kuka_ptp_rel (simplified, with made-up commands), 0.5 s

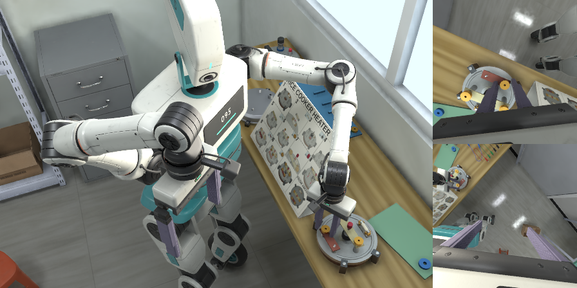R joints 1 142 23 78 -38 115 -169, 326 -390 550, 0 0 -100, 0 -100 0, 128. L joints 94 14 -111 87 -85 70 156, 465 36 78, 0 0 -100, -100 10 0, 38. Torso joints 396. Base. Camera 674 -769 1299, -41 56 -72, 84 54 -6

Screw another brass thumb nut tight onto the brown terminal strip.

L: PTP_REL {A1 -0.01, A2 0.02, A3 0.03, A4 0.02, A5 -0.06, A6 0.00, A7 -0.96}
L: GRIP(19.4)
